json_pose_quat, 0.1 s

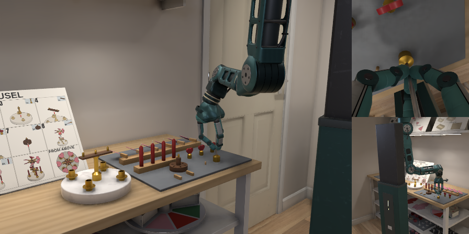R 315 -182 865, -20 -10 -97, -87 -44 22, 2, tips 0 -10 152, 6 4 152, -8 5 152. Base. Camera -190 739 1162, 59 -79 -18, -80 -60 0
{"arm": {"position": [0.315, -0.182, 0.865], "rotation": [0.096, 0.848, -0.518, -0.058], "gripper": 0.002, "thumb": [0.000, -0.010, 0.152], "index": [0.006, 0.004, 0.152], "middle": [-0.008, 0.005, 0.152]}, "base": [0.000, 0.000, 0.000]}

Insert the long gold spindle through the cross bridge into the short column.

{"arm": {"position": [0.315, -0.182, 0.878], "gripper": 0.000, "thumb": [0.000, -0.006, 0.150], "index": [-0.002, -0.001, 0.147], "middle": [-0.002, 0.001, 0.148]}}
